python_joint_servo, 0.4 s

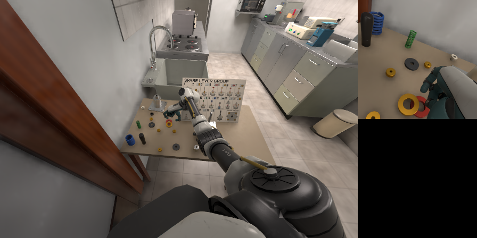R joints 42 19 61 54 -88 -48, 576 -269 52, -15 20 -97, 68 73 4, 30, tips 16 16 107, 16 78 107, 7 43 75, -10 40 66, -21 39 59. Torso joints 333. Base. Head -29 46. Camera 85 -43 672, 58 -33 -75, -48 -88 2
arm.servo_j([0.735, 0.325, 1.067, 0.939, -1.529, -0.839])
arm.gripper.move(0.030)
arm.move_thumb(0.016, 0.016, 0.107)
arm.move_index(0.016, 0.078, 0.107)
arm.move_middle(0.007, 0.043, 0.075)
arm.move_ring(-0.010, 0.040, 0.066)
arm.move_little(-0.021, 0.039, 0.059)
torso.move(0.333)
base.move(0.000, 0.000, 0.000)
head.move(-0.499, 0.800)

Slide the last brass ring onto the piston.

arm.servo_j([0.776, 0.269, 0.970, 0.893, -1.517, -0.976])
arm.move_thumb(0.015, 0.016, 0.107)
